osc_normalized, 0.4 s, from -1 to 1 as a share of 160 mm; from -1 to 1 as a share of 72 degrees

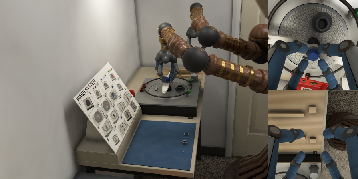R 463 -401 1048, 0 0 -100, -64 77 0, 68, tips 0 -44 178, 44 0 178, 0 44 179, -44 0 179. L 637 -47 1012, 1 1 -100, -86 52 0, 40, tips 0 30 178, 30 0 178, 0 -31 178, -30 0 179. Camera 507 1494 1679, 19 -88 -43, -98 -17 -10

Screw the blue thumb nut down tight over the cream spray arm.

[0.000, 0.000, 0.000, 0.000, 0.000, 0.000, 0.31, 0.000, 0.000, 0.000, 0.000, 0.000, 0.000, 0.000, 0.000, 0.000, 0.000, 0.000, 0.000, 0.003, 0.002, 0.000, -0.002, 0.001, 0.601, 0.59, 0.000, 0.000, 0.000, 0.000, 0.000, 0.000, 0.000, 0.000, 0.000, 0.000, 0.000, 0.000]
